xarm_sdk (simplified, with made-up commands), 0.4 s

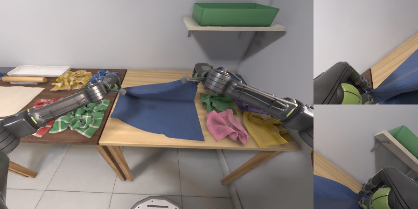R 638 -170 962, 52 0 -86, 86 0 52, 0, tips 17 39 124, 22 53 126, 4 51 125, -12 47 122, -28 49 109. L 657 242 881, 50 -1 -86, -86 1 -50, 1, tips 15 -36 125, 22 -52 126, 3 -51 126, -13 -47 121, -27 -49 109. Base. Head 2 45. Camera 105 3 1307, 71 3 -71, 4 -100 0
right.set_servo_cartesian([637.6, -169.8, 962.2, 148.9, 0.2, 89.8])
right.set_gripper_position(0)
right.move_thumb(16.6, 39.4, 124.0)
right.move_index(21.6, 53.2, 126.3)
right.move_middle(4.4, 51.4, 125.1)
right.move_ring(-12.4, 47.3, 122.0)
right.move_little(-28.0, 49.0, 108.7)
left.set_servo_cartesian([657.0, 241.9, 881.2, -149.7, -0.3, -90.8])
left.set_gripper_position(6)
left.move_thumb(14.8, -35.6, 125.0)
left.move_index(21.8, -51.7, 126.1)
left.move_middle(3.0, -50.9, 126.3)
left.move_ring(-12.6, -47.2, 121.5)
left.move_little(-27.2, -48.8, 109.0)
base.move(0.0, 0.0, 0.0)
head.move(2.1, 44.9)

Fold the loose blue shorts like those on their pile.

right.set_servo_cartesian([600.5, -169.9, 942.2, 146.5, 0.0, 89.8])
right.move_thumb(18.8, 68.1, 110.0)
right.move_index(19.2, 34.0, 117.7)
right.move_middle(4.9, 43.2, 120.8)
right.move_ring(-12.4, 48.1, 122.0)
right.move_little(-27.8, 49.4, 108.7)
left.set_servo_cartesian([635.5, 241.3, 871.4, -147.4, -0.2, -90.8])
left.set_gripper_position(0)
left.move_thumb(18.8, -68.4, 110.3)
left.move_index(19.1, -32.0, 117.8)
left.move_middle(4.9, -41.6, 121.2)
left.move_ring(-12.4, -47.6, 122.0)
left.move_little(-27.6, -49.2, 109.0)
base.move(-0.2, 0.1, 0.0)
